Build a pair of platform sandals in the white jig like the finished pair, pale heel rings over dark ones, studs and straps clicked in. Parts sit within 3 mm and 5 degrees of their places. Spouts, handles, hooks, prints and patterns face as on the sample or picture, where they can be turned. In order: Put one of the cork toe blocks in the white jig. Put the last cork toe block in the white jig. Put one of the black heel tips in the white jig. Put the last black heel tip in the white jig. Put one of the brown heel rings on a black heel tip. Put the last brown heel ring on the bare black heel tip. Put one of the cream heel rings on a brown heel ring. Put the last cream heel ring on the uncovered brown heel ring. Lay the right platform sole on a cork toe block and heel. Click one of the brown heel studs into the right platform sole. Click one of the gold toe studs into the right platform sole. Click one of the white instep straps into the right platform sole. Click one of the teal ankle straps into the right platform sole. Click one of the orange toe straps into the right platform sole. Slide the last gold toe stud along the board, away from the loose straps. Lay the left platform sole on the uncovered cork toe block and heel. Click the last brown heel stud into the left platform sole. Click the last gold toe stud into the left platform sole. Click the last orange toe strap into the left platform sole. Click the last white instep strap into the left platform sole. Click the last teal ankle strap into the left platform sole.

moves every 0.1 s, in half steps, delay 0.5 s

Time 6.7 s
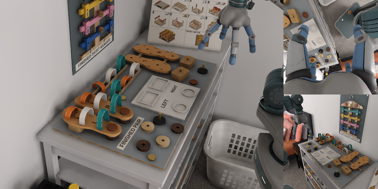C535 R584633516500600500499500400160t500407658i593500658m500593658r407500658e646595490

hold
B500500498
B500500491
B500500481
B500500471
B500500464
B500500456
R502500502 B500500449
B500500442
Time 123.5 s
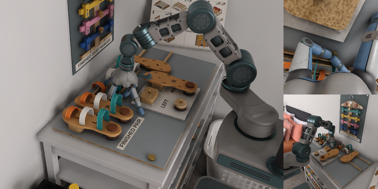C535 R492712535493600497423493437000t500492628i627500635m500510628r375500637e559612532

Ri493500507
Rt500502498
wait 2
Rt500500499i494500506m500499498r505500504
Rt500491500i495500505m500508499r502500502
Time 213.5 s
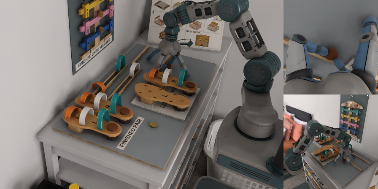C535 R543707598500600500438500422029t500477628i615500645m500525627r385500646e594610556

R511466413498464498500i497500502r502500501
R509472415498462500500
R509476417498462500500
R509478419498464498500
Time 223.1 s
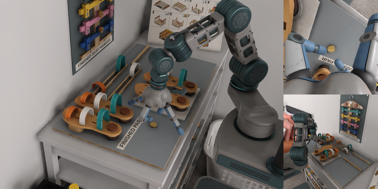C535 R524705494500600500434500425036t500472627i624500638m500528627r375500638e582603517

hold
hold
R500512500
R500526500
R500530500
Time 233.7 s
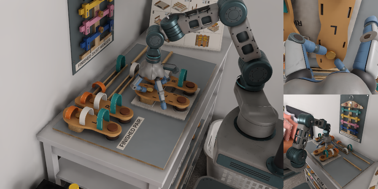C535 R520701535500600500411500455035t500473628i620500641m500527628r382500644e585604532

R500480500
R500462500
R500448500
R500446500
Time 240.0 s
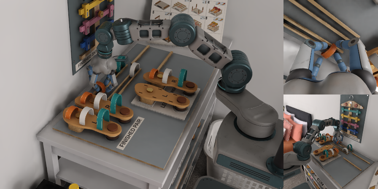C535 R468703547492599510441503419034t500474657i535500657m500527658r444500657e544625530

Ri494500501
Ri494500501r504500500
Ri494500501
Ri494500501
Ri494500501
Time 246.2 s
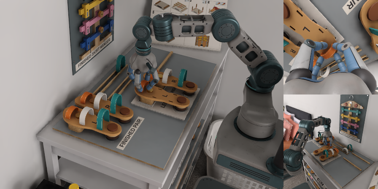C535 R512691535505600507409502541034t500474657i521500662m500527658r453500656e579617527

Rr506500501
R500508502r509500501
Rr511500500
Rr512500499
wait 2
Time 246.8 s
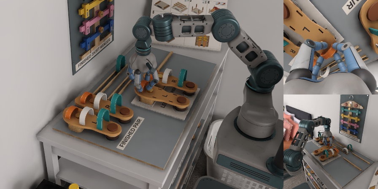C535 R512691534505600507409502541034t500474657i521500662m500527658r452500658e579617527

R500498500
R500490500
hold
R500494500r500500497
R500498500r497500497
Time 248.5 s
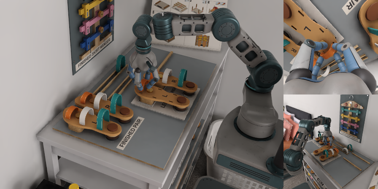C535 R512689535505600507409502541034t500474657i520500662m500527658r452500657e580616527

hold
hold
R500500502
R502502502
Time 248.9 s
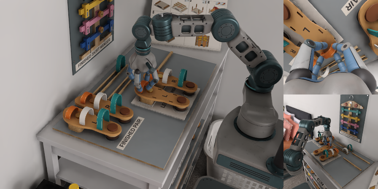C535 R511690534505600507409502541034t500474657i520500662m500527658r453500659e579617527

R502504502
R500504502
R500504502
R500504500
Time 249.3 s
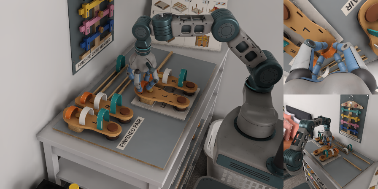C535 R511690534505600507409502541034t500474657i522500662m500527658r455500658e579617527

hold
hold
hold
R500502500
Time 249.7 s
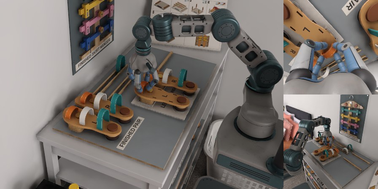C535 R512691534505600507409502541034t500474657i522500662m500527658r455500658e579617527

hold
R500502500
hold
hold
hold
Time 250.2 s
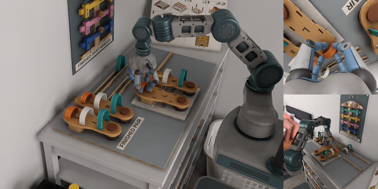C535 R512691534505600507409502541034t500474657i522500662m500527658r455500658e579617527

Rt500504500i488500495m500494499r502500499
hold
Rt500504500m500494500r502500499
Rt500505500m500496500r502500499
Rm500496500r501500499
Rt500505500m500498500
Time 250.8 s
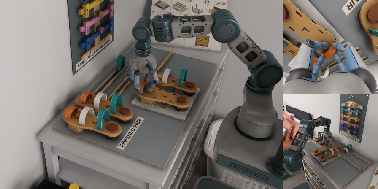C535 R512692534505600507409502541034t500474657i522500662m500527658r455500658e579617527

Rt500505500m500501500r501500500
Rt500501500m500499500
Rt500508495i477500488m500483492r517500496
Rt500517489i464500477m500469481r534500489
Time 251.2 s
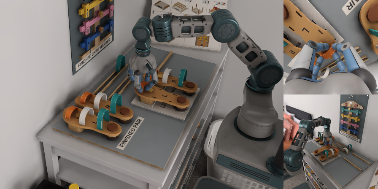C535 R512692534505600507409502541020t500481657i518500661m500520658r450500658e579617527

Rt500524484i456500466m500461472r545500482
Rt500523485i457500467r543500483
Rt500519488i463500473m500467478r537500487
Rt500515492i468500479m500472483r530500491
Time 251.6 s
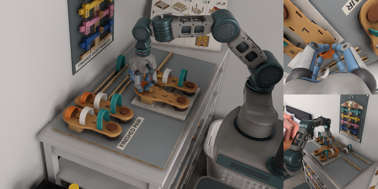C535 R512692534505600507409502541019t500483658i517500660m500521658r449500658e579617527

hold
hold
R500506502
R500512502
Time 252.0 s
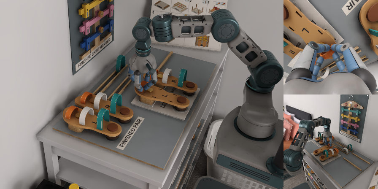C535 R512692534505600507409502541015t500484656i515500659m500518657r452500657e579617527

R502516502t500517490i466501477m500470481r533501489
R502520502t500519489i463501474m500467478r537501487e500518498
R502524502t500521487i460501470m500464474r541501485e500516500
R502526502t500523485i457500467m500463473r542500484e502516502
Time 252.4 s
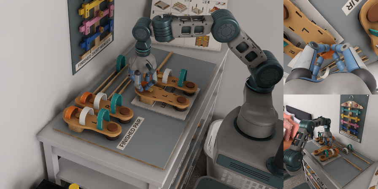C535 R512692534505600507409502541015t500484656i515500659m500518657r451500657e579617527

Re502514504
R502526504t500522486
hold
hold
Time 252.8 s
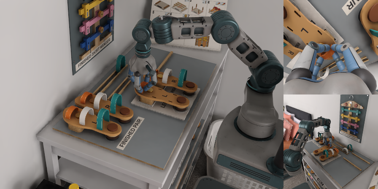C535 R511693534505600508409501541015t500484656i515500659m500518657r451500656e579618526

hold
R502518504
R502510504
R502502504
R500496504
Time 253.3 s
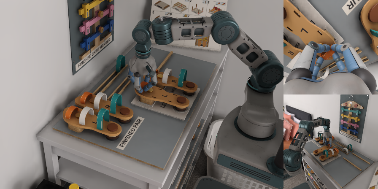C535 R511693534505600509409501541014t500485656i515500659m500518657r451500656e579619526

R500496502
hold
Rt500520488i461500472m500466477r537500488
Rt500515491i468500478m500473483r529500492
hold
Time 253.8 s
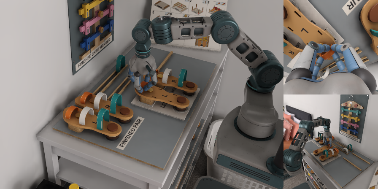C535 R512693534505600508409502541014t500485656i515500659m500518657r452500656e579618526

Ri467500479r530500492
Ri468500479
hold
hold
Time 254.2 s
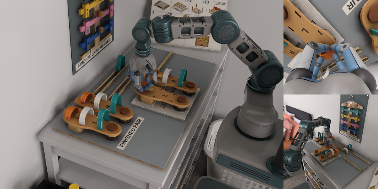C535 R512692534505600507409502541015t500484656i515500659m500518657r451500656e579618526

R500502500
R500504500
hold
Rt500518489i464500475m500469480r534500489
Rt500520488i461500472m500466477r538500487
Rt500523486i458500468m500463473r542500484
Rt500505496i478500486m500484490r517500496
Rt500488500i507500500m500506500r487500500
Rt500491498m500506499r486500500
Rt500490498i507500500m500506499r485500500
R500500502t500498500i506500499m500507500r495500500
Rt500500502i506500499m500503501r503500500
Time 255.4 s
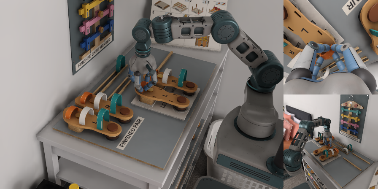C535 R512692534505600507409502541015t500484656i515500659m500518657r451500656e579618526

Rt500501503i506500499r506500501
Ri507500499r506500501
Rt500500502i508500500
Ri507500500
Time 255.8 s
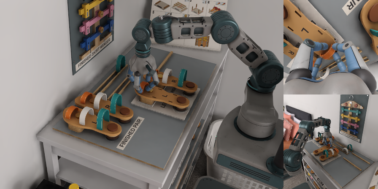C535 R512693534505600507409502541030t500475654i521500659m500523656r439500656e579619526

hold
hold
R500488500
R500472500
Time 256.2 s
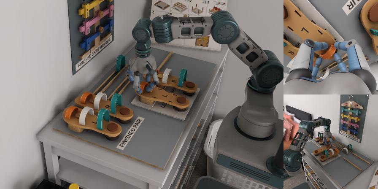C535 R512693534505600507409502541033t500474657i529500657m500527657r443500657e579619526

R500454500
R500446498
R500452498
R500466500
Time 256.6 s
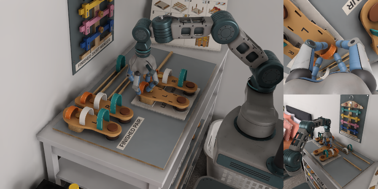C535 R512693534505600507409502541033t500474658i534500658m500527657r444500657e579619526

R500484500
hold
hold
hold
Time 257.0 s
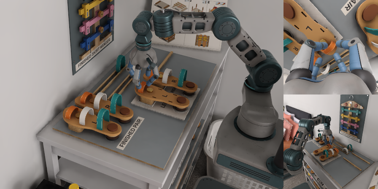C535 R512684534505600506409502541033t500474658i535500658m500527657r444500657e579614526

R500500500i509500500r508500500
hold
Ri510500500r507500500
Ri507500500
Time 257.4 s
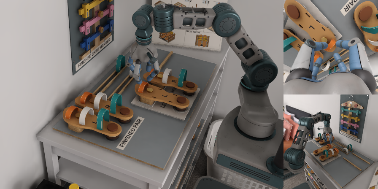C535 R512680534505600506409502541033t500474658i535500658m500527657r444500657e579612526

hold
hold
hold
hold
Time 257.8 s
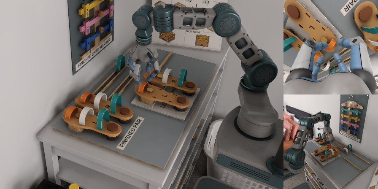C535 R512680534505600507409502541033t500474658i542500658m500527657r451500657e579612526

hold
R498486506
R497474516
R495476542500500502500
R490488569500500506500
R487504591501500510500
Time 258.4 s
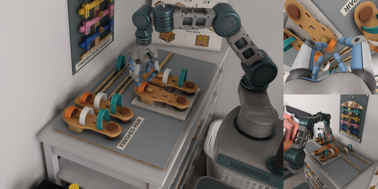C535 R512680534505600507409502541033t500474658i547500658m500527657r452500657e579612526

R486518599501500512500
R486524601501500514500
R486524601501500516500
R486524601501500516500e511542551
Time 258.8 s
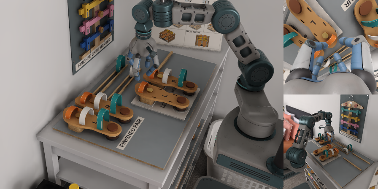C535 R511676540504600507409501540033t500474658i547500658m500527657r453500657e578609528

R486526599501500516500
R489532587501500512500
R490536573501500510500
R493536545
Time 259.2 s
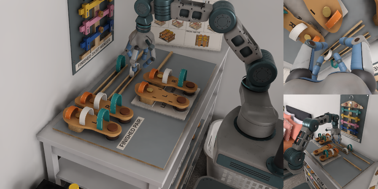C535 R507679561495600507409493540033t500474658i547500658m500527657r453500657e579613537

R495530522
R498516506
R500506500
hold
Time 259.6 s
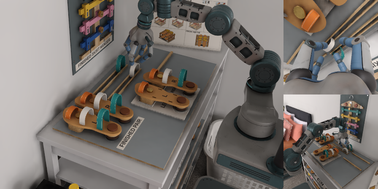C535 R505685581486599507410484540033t500474658i547500658m500527657r453500657e580621547

hold
hold
hold
hold
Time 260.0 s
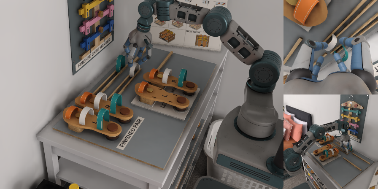C535 R504691585484599507410483540033t500474658i547500658m500527657r453500657e580624551

R500512500498498500500
R500522500
R500530502
R500532500
R500528500
R502520502
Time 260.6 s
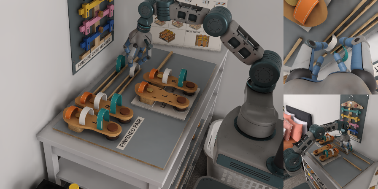C535 R504691585484598507410483540033t500474658i547500658m500527657r453500657e580624551

hold
hold
hold
hold
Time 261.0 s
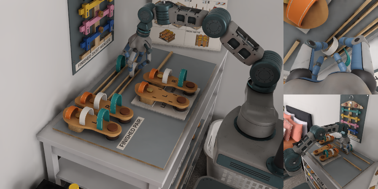C535 R504697585484599506410483540033t500474658i547500658m500527657r453500657e580626552

Ri489500500r510500500
Ri492500502r507500502
Ri492500501r507500501
Ri491500500r508500501
Ri489500499r510500500
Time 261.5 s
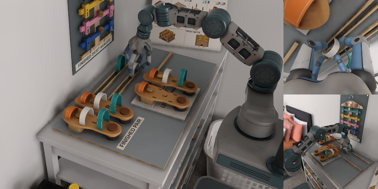C535 R504699585484599506410483540033t500474658i547500658m500527657r453500657e580626552

Ri489500499r510500499
Ri488500498r512500498
hold
Rr512500497
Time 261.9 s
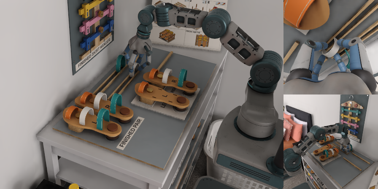C535 R504699585484599506410483540033t500474658i539500659m500527657r460500659e580626552

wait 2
R500492500
R500480498e504500498
R500458498
R504442492
R512432469
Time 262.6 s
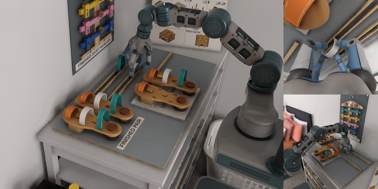C535 R504698585484599507410483540033t500474658i536500660m500527657r463500660e580626552

R527432442
R537442420
R541456407500500500500
R542470403e559468442
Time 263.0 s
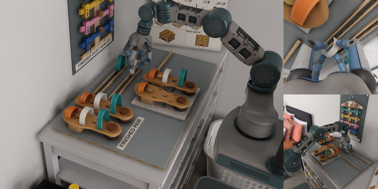C535 R504692585484598507410483540033t500474658i536500660m500527657r463500660e580625551

R544476401
R546482399
R544486399
R544496401
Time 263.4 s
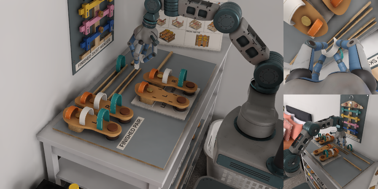C535 R510679572484598507410482540033t500474658i536500660m500527657r463500660e587617544

R542510405
R532534430e529476480
R519550457e510482497
R507546484e498492504
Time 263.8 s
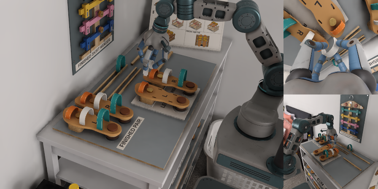C535 R519675550483598507410482539033t500474658i536500660m500527657r463500660e599609532

R504532494e494498504
R500516498500498500500
hold
hold
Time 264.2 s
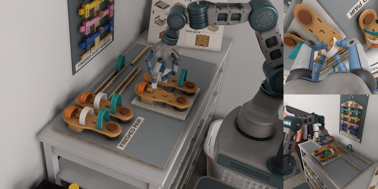C535 R527680532483598507410482539033t500474658i536500660m500527657r463500660e609602524

hold
hold
hold
hold
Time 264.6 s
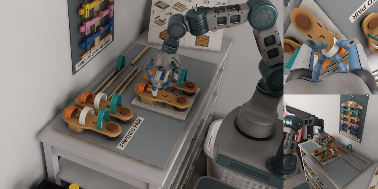C535 R528685531484598507410482539033t500474658i536500660m500527657r463500660e608602524

R502506500500504500500
R502512500498506500500
R500514500
R500514502500502500500e494494506
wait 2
R500500500
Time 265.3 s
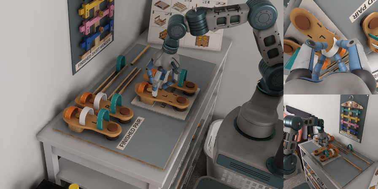C535 R528686531484598507410482540033t500474658i536500660m500527657r463500660e608602524

hold
hold
hold
Rt500503499i492500497m500496500r508500497
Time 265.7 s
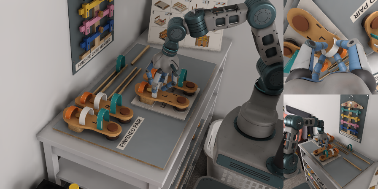C535 R528688532484598507411482542033t500474658i536500660m500527657r463500660e607602525

Rt500506497i483500494m500492497r517500494
Rt500513494i472500488m500482491r528500488
Rt500518491i461500480m500474485r539500481
Rt500515492i458500478m500476486r542500479
